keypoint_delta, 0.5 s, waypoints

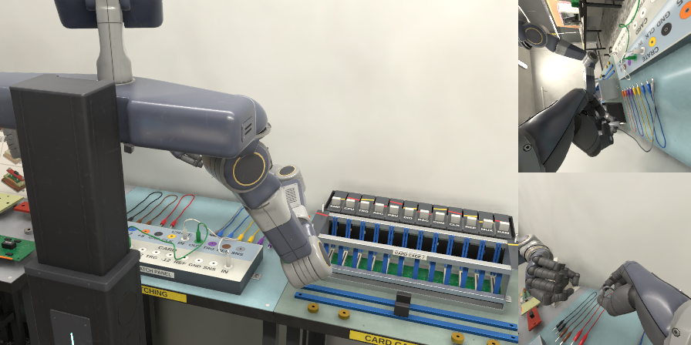R -99 620 1465, -90 39 18, 6 -30 95, 0, tips 14 39 123, 16 58 126, 7 46 63, -11 43 56, -22 42 51. L -153 594 1460, 74 62 27, -34 0 94, 5, tips 17 -33 107, 18 -62 108, 6 -43 74, -10 -40 66, -21 -39 60. Base. Camera 787, 0 39 92, 100 -1 0

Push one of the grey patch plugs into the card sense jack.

R508500498t504526488i506470485m500500500r500500500l501499500 L502499498495504505498504497t500500500i500500500m500500500r500500500l500500500 B500500500
